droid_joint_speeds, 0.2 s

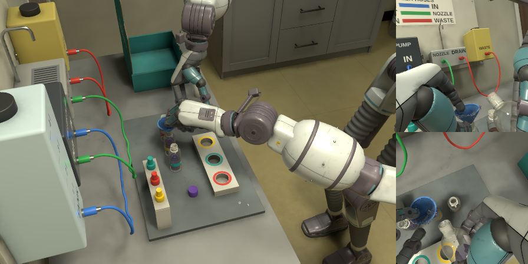R joints 78 46 -75 111 66 -76 119, 629 -64 129, -20 66 -73, 54 -54 -64, 46, tips 22 24 153, 30 90 155, 6 90 155. L joints 35 29 -33 110 29 -34 31, 707 5 139, 34 -56 -76, -83 20 -52, 10, tips 22 -37 153, 23 -80 155, 9 -54 93. Torso joints 517. Base. Camera 890 853 901, -20 -71 -67, -96 29 -2

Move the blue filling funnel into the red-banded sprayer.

[-0.18, 0.46, -0.02, 0.47, -0.59, 0.46, 0.11, 0.74, 0.000, 0.000, 0.000, 0.000, 0.000, 0.000, 0.000, 0.000, 0.000, 0.01, -0.07, -0.04, -0.11, -0.03, 0.06, -0.03, 0.91, 0.000, 0.000, 0.000, 0.000, 0.000, 0.000, 0.000, 0.000, 0.000, -0.001, 0.000, 0.000, 0.00]
